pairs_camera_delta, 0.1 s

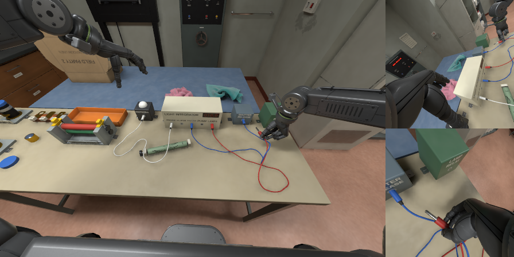R 311 33 562, -55 62 56, 82 27 51, 8, tips 12 28 104, 20 50 105, 5 47 105, -8 35 47, -18 35 42. L -197 -166 420, 8 63 77, -65 62 -44, 81, tips 13 10 103, 18 -89 104, 3 -90 105, -11 -90 102, -24 -88 86. Base. Camera 522, 0 -66 -75

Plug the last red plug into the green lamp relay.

R: position x=+73 y=+6 z=+5 rotation rx=-1.5 ry=+10.5 rz=+12.7 grip=-8 thumb thumb_x=+1 thumb_y=+15 thumb_z=-5 index index_x=-2 index_y=-7 index_z=-2 middle middle_x=-1 middle_y=-7 middle_z=-3 ring ring_x=-1 ring_y=+1 ring_z=-1 little little_x=+0 little_y=+0 little_z=+0 | L: position x=+0 y=+0 z=+0 | base forward=+0 left=+0 turn_left=+0.0
